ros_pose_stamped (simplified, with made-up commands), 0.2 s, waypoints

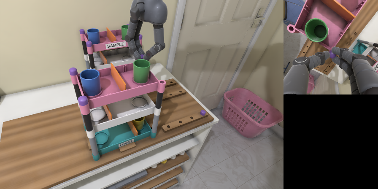R 713 -277 308, 3 4 -100, 99 15 3, 5, tips 0 -14 175, 15 11 177, -15 16 178. Base. Camera 383 116 577, 48 -58 -66, -74 -67 6
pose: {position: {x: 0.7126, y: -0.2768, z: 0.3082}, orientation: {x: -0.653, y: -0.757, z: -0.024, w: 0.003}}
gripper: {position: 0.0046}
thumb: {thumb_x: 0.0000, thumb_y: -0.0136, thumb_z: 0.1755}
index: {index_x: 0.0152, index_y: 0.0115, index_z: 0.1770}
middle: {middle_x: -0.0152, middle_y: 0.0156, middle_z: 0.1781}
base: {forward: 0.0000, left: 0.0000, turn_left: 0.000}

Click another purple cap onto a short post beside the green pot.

pose: {position: {x: 0.7126, y: -0.2768, z: 0.3022}, orientation: {x: -0.653, y: -0.757, z: -0.020, w: 0.002}}
gripper: {position: 0.0000}
thumb: {thumb_x: 0.0000, thumb_y: 0.0121, thumb_z: 0.1625}
index: {index_x: 0.0152, index_y: -0.0055, index_z: 0.1688}
middle: {middle_x: -0.0152, middle_y: -0.0083, middle_z: 0.1672}
base: {forward: 0.0000, left: 0.0001, turn_left: 0.001}
